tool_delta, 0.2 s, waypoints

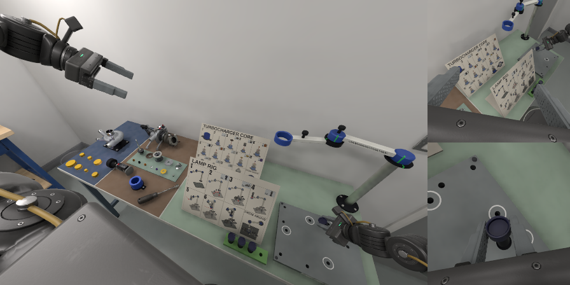R 478 714 279, -10 81 58, 73 -34 60, 32. L -262 178 464, 80 55 22, 20 9 -98, 110. Base. Camera 823, 0 67 75, 100 0 0

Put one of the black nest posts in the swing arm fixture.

R493514499495509515486 L500500500 B500500500
